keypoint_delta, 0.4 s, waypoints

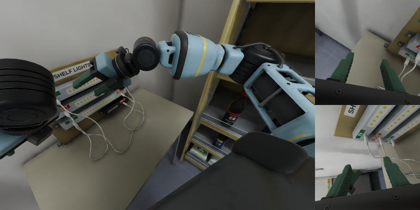R -214 203 294, -88 47 -10, 36 79 50, 60. L -328 252 147, -66 74 9, 24 11 96, 52. Base. Camera 506, 0 68 73, 100 0 0

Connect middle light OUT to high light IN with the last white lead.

R499498500501501500501501500 L500499500500500501500501501 B500500500
